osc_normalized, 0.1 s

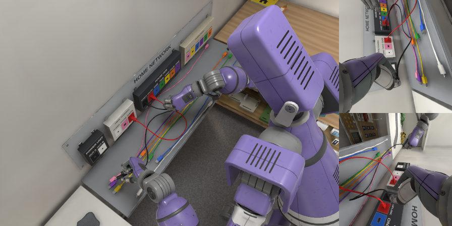R 524 6 166, 81 1 -59, -1 100 0, 9, tips 15 30 124, 16 64 125, 7 43 74, -10 40 66. L 479 353 137, 60 48 -64, -62 78 1, 2, tips 16 -35 124, 16 -59 126, 7 -44 64, -10 -42 57. Base. Camera 100 543 1077, 35 -45 -82, -82 -58 -3

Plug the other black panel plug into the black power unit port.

[0.000, 0.000, 0.000, 0.000, 0.000, 0.000, 0.82, 0.000, 0.000, 0.000, 0.000, 0.000, 0.000, 0.000, 0.000, 0.000, 0.000, 0.000, 0.000, 0.031, 0.001, 0.007, 0.003, -0.007, -0.115, 1.00, 0.000, 0.000, 0.000, 0.000, 0.000, 0.000, 0.000, 0.000, 0.000, 0.000, 0.000, 0.000, 0.000, 0.000, 0.000]
